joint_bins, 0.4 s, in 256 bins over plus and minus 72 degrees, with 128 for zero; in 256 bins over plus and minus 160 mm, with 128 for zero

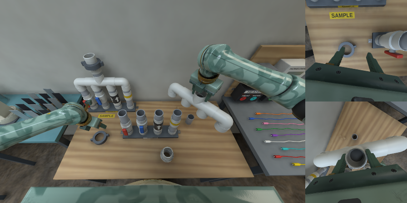R joints 75 42 -70 110 116 -135 159, 467 -226 1084, 17 -18 -97, -74 -67 0, 57. L joints 42 63 -67 110 72 -73 55, 414 310 889, 25 -7 -96, -26 -96 0, 66. Torso joints 423. Base. Head 0 50. Camera 117 -1 1456, 64 0 -77, 0 -100 0

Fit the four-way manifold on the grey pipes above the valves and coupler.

136 103 123 124 129 129 110 96 128 128 128 128 128 128 128 154 128 128 128 128 128 128
